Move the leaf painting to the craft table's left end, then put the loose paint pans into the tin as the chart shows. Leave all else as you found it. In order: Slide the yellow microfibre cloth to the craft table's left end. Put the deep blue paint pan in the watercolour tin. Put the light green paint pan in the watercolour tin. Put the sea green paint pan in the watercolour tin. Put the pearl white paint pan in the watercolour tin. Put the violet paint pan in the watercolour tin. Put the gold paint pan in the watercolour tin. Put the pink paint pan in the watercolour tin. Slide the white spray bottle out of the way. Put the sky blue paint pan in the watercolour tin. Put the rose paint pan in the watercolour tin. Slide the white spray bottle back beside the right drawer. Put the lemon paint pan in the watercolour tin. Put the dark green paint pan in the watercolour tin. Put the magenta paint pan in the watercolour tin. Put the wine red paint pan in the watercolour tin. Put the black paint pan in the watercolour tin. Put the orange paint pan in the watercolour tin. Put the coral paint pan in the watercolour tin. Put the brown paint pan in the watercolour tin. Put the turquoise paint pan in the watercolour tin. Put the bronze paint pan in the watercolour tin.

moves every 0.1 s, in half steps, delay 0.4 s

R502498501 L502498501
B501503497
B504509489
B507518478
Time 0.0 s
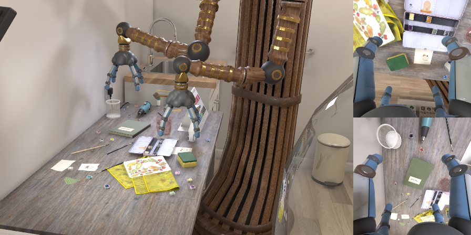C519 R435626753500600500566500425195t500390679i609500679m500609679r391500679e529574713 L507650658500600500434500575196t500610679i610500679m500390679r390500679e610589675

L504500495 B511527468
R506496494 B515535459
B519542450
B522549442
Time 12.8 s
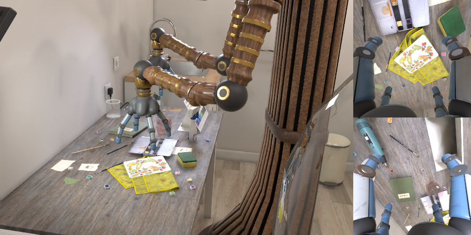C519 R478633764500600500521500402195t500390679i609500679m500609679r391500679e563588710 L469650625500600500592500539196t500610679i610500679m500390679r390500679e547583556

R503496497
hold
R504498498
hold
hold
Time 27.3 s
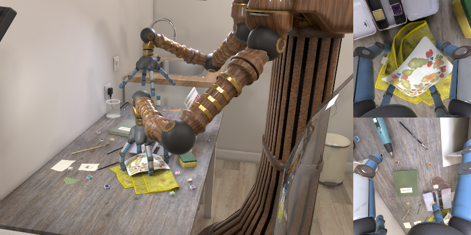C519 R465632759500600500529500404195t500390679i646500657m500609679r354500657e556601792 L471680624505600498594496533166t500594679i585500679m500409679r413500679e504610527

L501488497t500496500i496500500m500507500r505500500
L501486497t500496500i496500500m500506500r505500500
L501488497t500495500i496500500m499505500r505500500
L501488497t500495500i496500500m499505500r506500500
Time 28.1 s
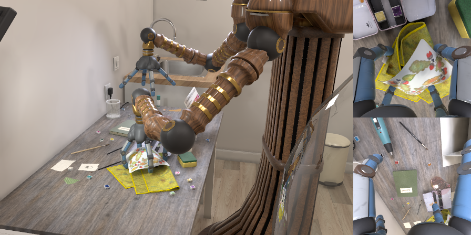C519 R465632759500600500529500404195t500390679i646500657m500609679r354500657e556601792 L471678624506600498594495532146t500586679i577500679m501421679r421500678e503610527

L501494497i496500500m500505500r505500500
L501494497t500496500i496500500m500505500
L502494499t500496500i496500500r504500500
L502494499t500496500i496500500m499504500r504500500
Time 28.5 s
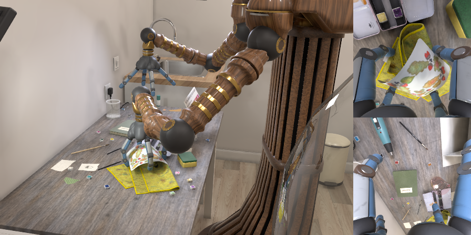C519 R465632759500600500529500404195t500390679i646500657m500609679r354500657e556601792 L471676624506600499594495532137t500581679i572500679m500425679r427500678e503609527

L501494497t500496500m499504500r505500500
L501494497t500496500i497500500m499505500r505500500
Li497500499r505500500
L502496499t500497500i496500499m500504499
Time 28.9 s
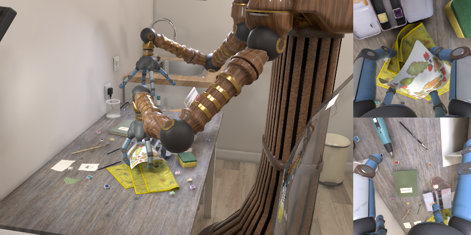C519 R465632759500600500529500404195t500390679i646500657m500609679r354500657e556601792 L471675624506600499594495532128t500577679i568500679m501430679r431500678e503609527

L502494499t500497500m500504500r504500500
L502494499t500496500i497500500m500504500r504500500
L501494497m499504500r504500500
L501494497t500497500i497500501r504500500
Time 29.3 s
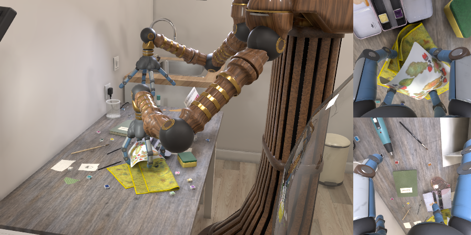C519 R465632759500600500529500404195t500390679i646500657m500609679r354500657e556601792 L471674624506600498594495532120t500573679i564500679m500433679r435500679e502609527

L504494498t500497500m499504500r505500500
L504496498t500497500i497500500
Lt500497500m499504500r505500500
L502498499t500496500i497500500m499504500
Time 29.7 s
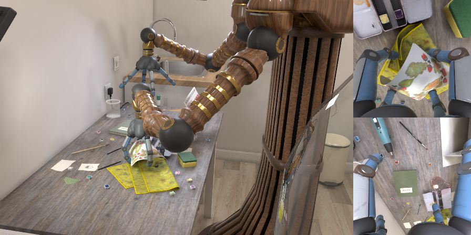C519 R465632759500600500529500404195t500390679i646500657m500609679r354500657e556601792 L471673624506600498594495532115t500570679i561500678m501436679r437500679e502608527

Li497500500r504500500
Lt500496500i497500500m499504500r504500500
Li497500499m499504499r505500499
Lt500497499m499504499
Lt500497499i497500499m499504499r505500499
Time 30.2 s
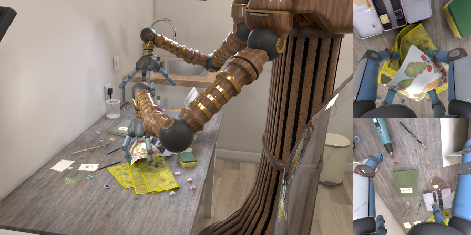C519 R465632759500600500529500404195t500390679i646500657m500609679r354500657e556601792 L471672624506600498594495532106t500566679i557500679m501441679r442500679e502608527

Li498500500
Lt500498500r503500500
Lm499501500
L501496497r501500500
L501492497
L502484499i501500500
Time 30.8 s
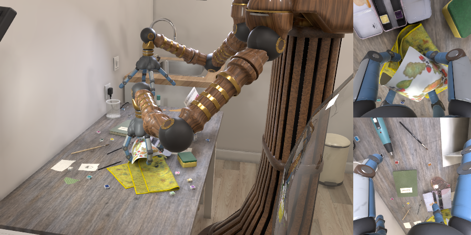C519 R465632759500600500529500404195t500390679i646500657m500609679r354500657e556601792 L471672624506600498594495532097t500562678i552500678m501445678r446500678e502608527

L502478499e489488500
L501470497m499500500e483476496
L501462497e473458492
L501464487e477452482
L503480457e505468461
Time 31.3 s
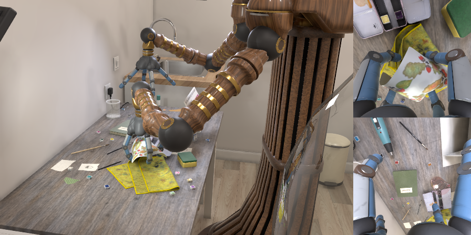C519 R465632759500600500529500404195t500390679i646500657m500609679r354500657e556601792 L471670624506600499594495532097t500561678i552500678m501445678r446500678e502608527

L504494424e536484438
L504498395501500502500e559486420
L504498380e572482409
L504498376501500502500t500500501i501500501e577478412
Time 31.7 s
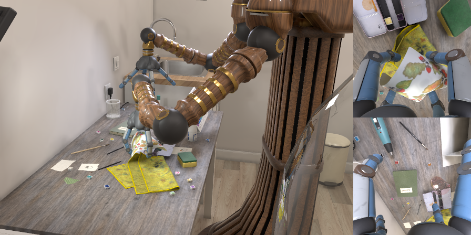C519 R465632759500600500529500404195t500390679i646500657m500609679r354500657e556601791 L471664623506600498594495532098t500561678i553500678m501444678r446500678e497600525

L503498374r500500501e581474416
L505500373500500500500e584470424
L503500374499500503500i499500500e588468431
L503500374t500499499m500501500r501500500e588468437
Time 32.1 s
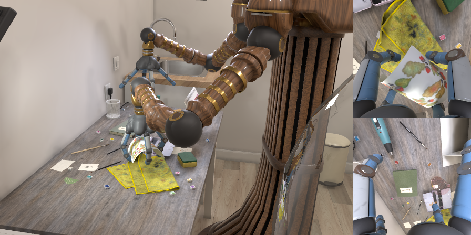C519 R465632759500600500529500404195t500390679i646500657m500609679r354500657e556601791 L471663602504600499595496532098t500561678i553500678m500444678r446500678e509596507

L503498374501498502500e586468447
L504498376501498502500e585468454
L504502376499500503500e580472463
L505506378e573472468
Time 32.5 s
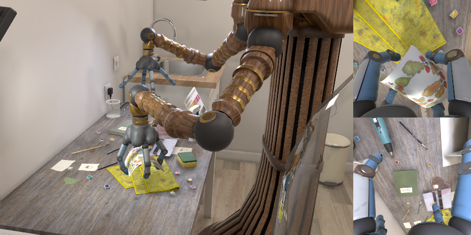C519 R465632759500600500529500404195t500390679i646500657m500609679r354500657e556601791 L471663578503600500595497532098t500562679i554500679m500444678r446500679e529590489

L505508386e564478476
L503508403e549480483
L502516431499498503500
L502528469
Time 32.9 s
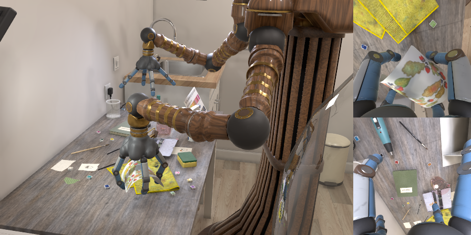C519 R465632759500600500529500404195t500390679i646500657m500609679r354500657e556601791 L471663546501600500595499532098t500561679i553500679m500444678r446500679e549583478

L500532496498500501500
L498530510
L496528517
L495526524
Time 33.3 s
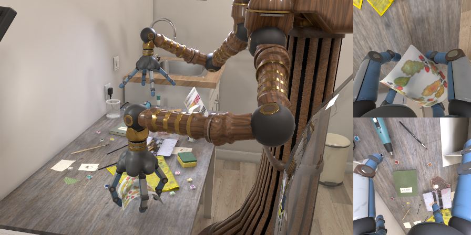C519 R465632759500600500529500404195t500390679i646500657m500609679r354500657e556601791 L472666525500600501594500533098t500561679i553500679m500444678r446500679e561579474

L493524525
L494524522
L495522518
L496520515e484510507
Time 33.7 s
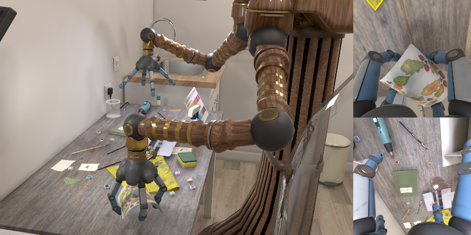C519 R465632759500600500529500404195t500390679i646500657m500609679r354500657e556601791 L471673526500600500594500533098t500561679i553500679m500444678r446500679e560583476

L499518512e487506506
L501514506
L502510504
hold
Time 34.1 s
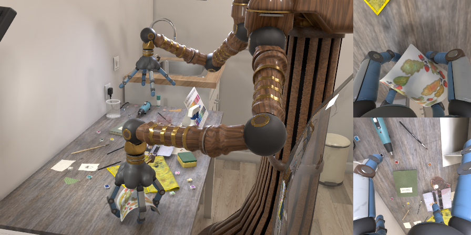C519 R465632759500600500529500404195t500390679i646500657m500609679r354500657e556601791 L470678530500600500594500533098t500561679i553500679m500444678r446500679e557588478

hold
Lt500502501i502500501m500499501r499500501
Lt500517504i520500504m500482504r481500504
Lt500535503i539500503m500464503r457500503
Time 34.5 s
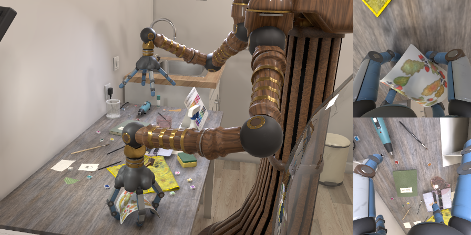C519 R465632759500600500529500404195t500390679i646500657m500609679r354500657e556601791 L469682533500600500594500533098t500561679i553500679m500444678r446500679e555589479

Lt500542499i553500499m500450499r449500499
R502498499 Lt500530496i548500495m500457494r452500494
Lt500516496i536500491m500478495r474500494
Li517500494m500495498r492500498
Lt500503499i500500499m500502501r502500501
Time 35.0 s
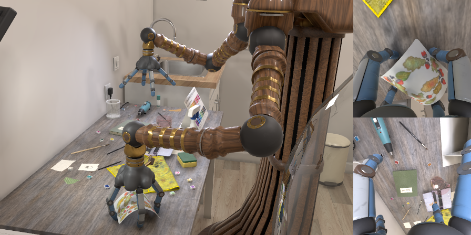C519 R465632759500600500529500404195t500390679i646500657m500609679r354500657e556601791 L469681533500600500594501533118t500573682i561500681m500435681r439500681e555589479

Lt500500501i492500503
Lt500498501i492500504
L502496499i495500502
L502488499t500498500
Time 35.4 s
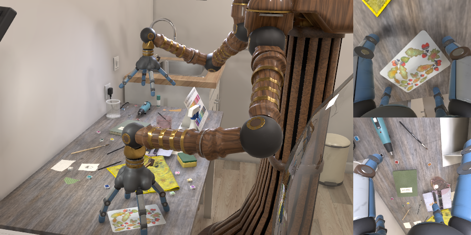C519 R465632759500600500529500404195t500390679i646500657m500609679r354500657e556601791 L469682533500600500594500533196t500611678i619500675m500388678r386500678e556589479

L502480499
L500470500
L501460502
L503450501
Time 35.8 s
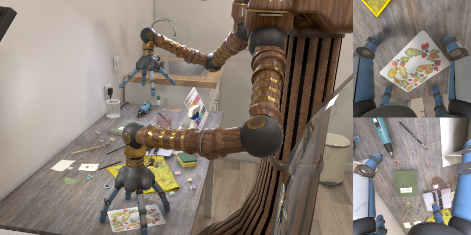C519 R465632759500600500529500404195t500390679i646500657m500609679r354500657e556601791 L469682533500600500594500533196t500611679i612500678m500390679r389500679e556589479

L503454501
L500474500
hold
hold
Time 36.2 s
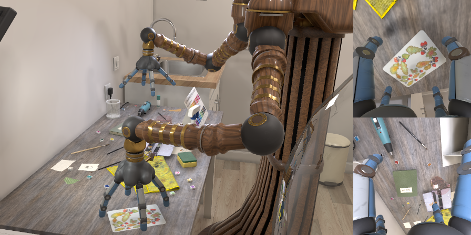C519 R465632759500600500529500404195t500390679i646500657m500609679r354500657e556601791 L469676533500600500594500533196t500610679i610500679m500390679r390500679e556586478

hold
hold
hold
L501498502
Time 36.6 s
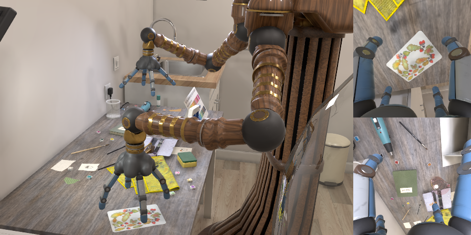C519 R465632759500600500529500404195t500390679i646500657m500609679r354500657e556601791 L469670533500600500594500533196t500610679i610500679m500390679r390500679e556584477

hold
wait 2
Li504500499r496500498
Li516500493r485500493
Li519500491r478500489
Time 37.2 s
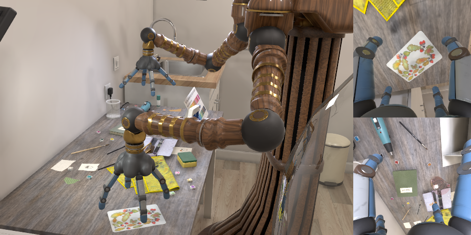C519 R465632759500600500529500404195t500390679i646500657m500609679r354500657e556601791 L469670533500600500594500533196t500610679i610500679m500390679r390500679e555584477

Li522500487r476500486
Li517500489r481500487
Li514500490r486500490
Li509500493r491500493
Li507500495
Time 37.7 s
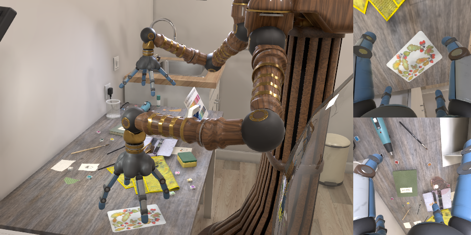C519 R465632759500600500529500404195t500390679i646500657m500609679r354500657e556601791 L469670533500600500594500533196t500609679i626500672m500390679r372500671e555584477

Rt500502500m500499500 Lr499500499
R511498484500496500500t500508500m500493500e501490508
R524498465500488500500t500512500m500488500e506474519
R536498447500476500500t500511500m500489500e509452531 Le493494499
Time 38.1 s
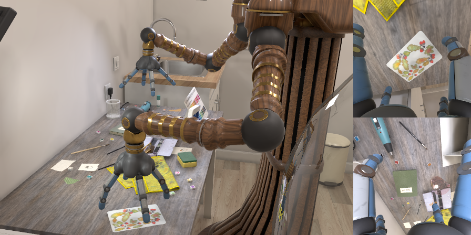C519 R465632759500600500529500404195t500390679i646500657m500609679r354500657e556601791 L469670533500600500594500533196t500609679i642500660m500390679r354500658e555584477

R543498433500466500500t500508500m500489500e510426542
R548500426498458501500t500505500m500489500e501406543
R552500425497452499500t500505500m500489500e494398540 L502500499
R552504425497448499500t500506500m500489500e483398531
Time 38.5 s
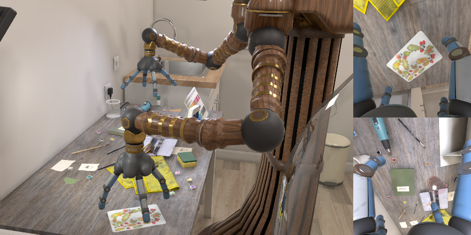C519 R468632754500600501535501407179t500401679i646500657m500599679r354500657e557599793 L469670533500600500594500533196t500609679i646500658m500390679r354500658e555584477

R550512425497448499500t500507500m500489500e476428515
R544530432497450499500t500508500m500489500
R540548441497450499500t500508500m500489500
R529560457497456499500t500508500m500489500
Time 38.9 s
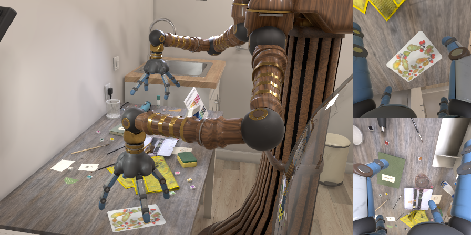C519 R478633738499600501564501423158t500409679i646500657m500586679r354500657e558580803 L469670533500600500594500533196t500609679i646500658m500390679r354500658e555583477

R517564475497466499500t500508500m500495500
R510556489497476499500t500508500m500495500
R507544495498486501500t500508500
R505526498500494500500t500504500
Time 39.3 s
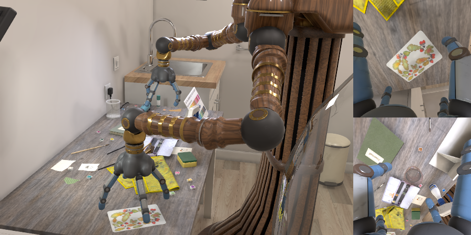C519 R487641724500600501588501453134t500419679i646500657m500573679r354500657e554572804 L469670533500600500594500533196t500609679i646500658m500390679r354500658e555583477

R502508499500498500500t500504500
Rt500500499
Rt500505499i499500501m500492499r501500501
Rt500501500i499500500m500499500r501500500
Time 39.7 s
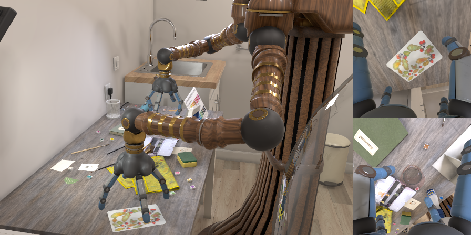C519 R489653721500600500595500468118t500429679i646500657m500567679r354500657e553577802 L469670533500600500594500533196t500609679i646500658m500390679r354500658e555583477

Rt500504500m500496499
Rt500501500i501500499m500503500r499500499
hold
hold
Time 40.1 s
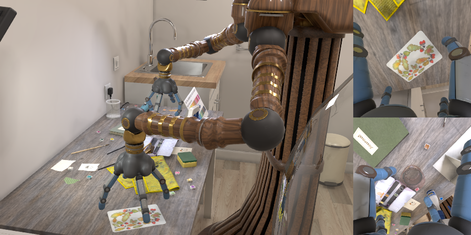C519 R489653721501600500595500468111t500432678i646500658m500563679r354500658e553578802 L469670533500600500594500533196t500609679i646500658m500390679r354500658e555583477

hold
hold
hold
hold
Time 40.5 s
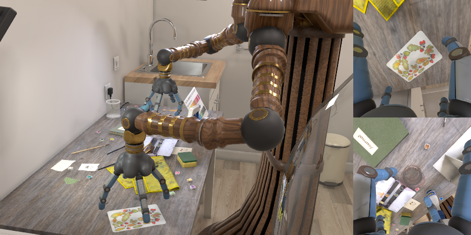C519 R489653721501600500595500468111t500434679i647500657m500565679r353500657e553578802 L469670533500600500594500533196t500609679i646500658m500390679r354500658e555583477

R503500501
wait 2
R501520502
R501540502
R503548501
R503546503
R503538501
R503526501
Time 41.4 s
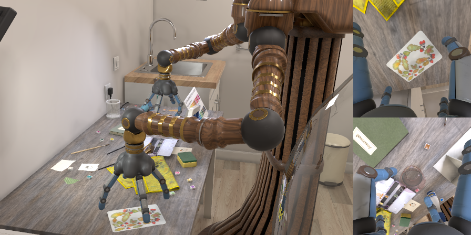C519 R489656721501600500595499468111t500434679i646500657m500565679r354500657e554579802 L469670533500600500594500533196t500609679i646500658m500390679r354500658e555583477

R503514501
R502504499499500503500
hold
hold
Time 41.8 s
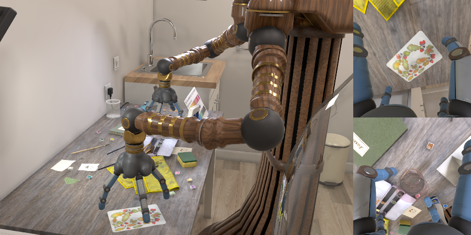C519 R489666721501600500595499468111t500434679i646500657m500565679r354500657e555583800 L469670533500600500594500533196t500609679i646500658m500390679r354500658e555583477

R501498502t500503500m500497500
Rt500505500m500495500
hold
Rt500505500m500495500
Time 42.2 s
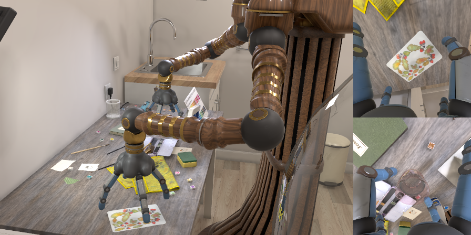C519 R489667721500600500595500468111t500434679i646500657m500565679r354500657e556584800 L469670533500600500594500533196t500609679i646500658m500390679r354500658e555583477

Rt500505500m500495500
Rm500495500
Rt500504500m500495500
Rt500504500m500495500
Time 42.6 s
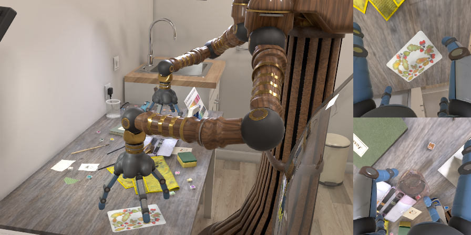C519 R489667721500600500595500468103t500439679i646500657m500561679r354500657e556584800 L469670533500600500594500533196t500609679i646500658m500390679r354500658e555583477

Rt500504500m500495500
Rt500504500m500495500
Rt500504500m500495500
Rt500504500m500495500
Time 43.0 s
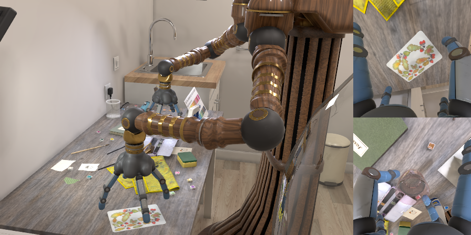C519 R489667721500600500595500468091t500444679i646500657m500555679r354500657e556584800 L469670533500600500594500533196t500609679i646500658m500390679r354500658e555583477

Rt500504500m500495499
Rt500499500m500495497
Rt500499500m500495496
Rt500503499i499500501m500498500r501500501
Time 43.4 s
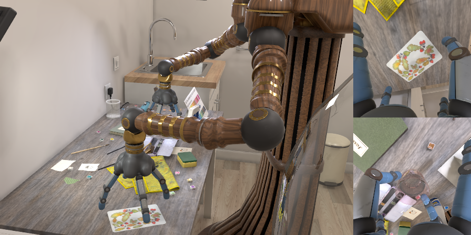C519 R489667721500600500595500468080t500449679i646500657m500549679r354500657e556584800 L469670533500600500594500533196t500609679i646500658m500390679r354500658e555583477

Rt500507499i495500504m500494500r505500504
Rt500510498i493500506m500490499r507500506
Rt500508498i492500506m500488497r508500506
Rt500509497i492500506m500487496r508500506
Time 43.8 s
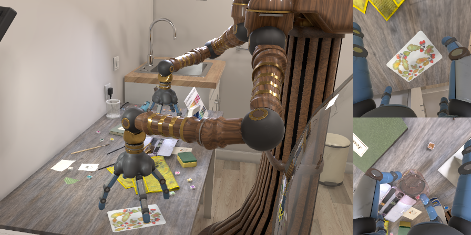C519 R489667721500600500595500468076t500449679i646500657m500545676r354500657e556584800 L469670533500600500594500533196t500609679i646500658m500390679r354500658e555583477

Ri492500506r508500506
Ri492500505r508500505
Rt500509498i492500505r508500505
R503498501i492500505r508500505
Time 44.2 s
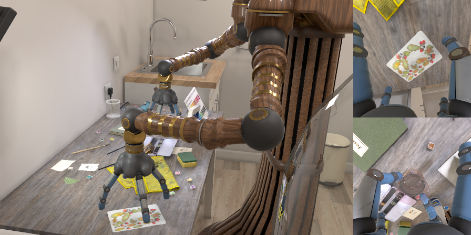C519 R489667721500600500595500468074t500452679i639500663m500545678r361500663e556584800 L469670533500600500594500533196t500609679i646500658m500390679r354500658e555583477

R503492501i492500505r508500505
R501484502i491500505r509500505
R498486505i492500504r508500504
R499492512
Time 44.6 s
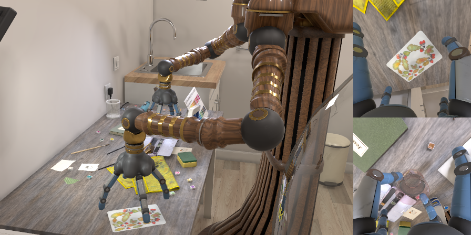C519 R489667721500600500595500468073t500452679i629500670m500545678r371500670e556584800 L469670533500600500594500533196t500609679i646500658m500390679r354500658e555583477

R495492519i496500502r504500502
R492492527
R490496531
R491498530
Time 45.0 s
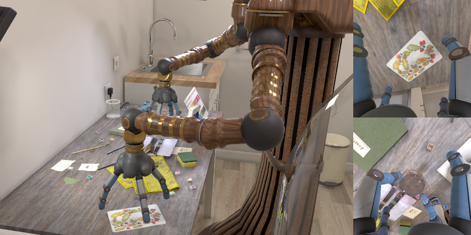C519 R488665722500600500595500469073t500452679i619500676m500545678r381500676e556583801 L469670533500600500594500533196t500609679i646500658m500390679r354500658e555583477

R493496523
R496496515
R499500507
R501504502
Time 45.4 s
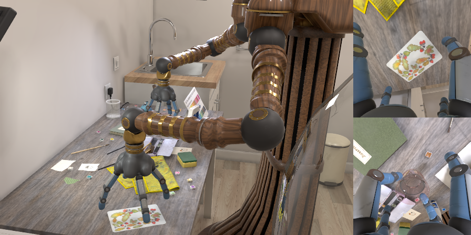C519 R486665728500600500595500469073t500452679i616500677m500545678r384500677e558581802 L469670533500600500594500533196t500609679i646500658m500390679r354500658e555583477

R502506499
R502504499
hold
hold
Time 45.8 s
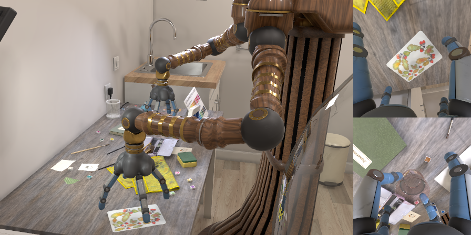C519 R485665731500600500595500469073t500452679i616500677m500545678r384500677e559580803 L469670533500600500594500533196t500609679i646500658m500390679r354500658e555583477

R503500501t500506498m501490497
Rt500502499m500497499
Rt500499500m500500501
Rt500499500m500501501
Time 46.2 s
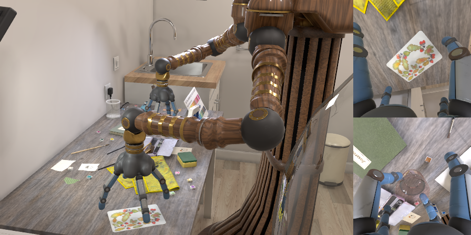C519 R485667731500600500595500468073t500452679i616500677m500545678r384500677e559581803 L469670533500600500594500533196t500609679i646500658m500390679r354500658e555583477

Rt500498500m501502500
Rt500498500m501502500
Rt500495500i505500497m501507500r495500497
Rt500491500i517500491m500512500r483500491
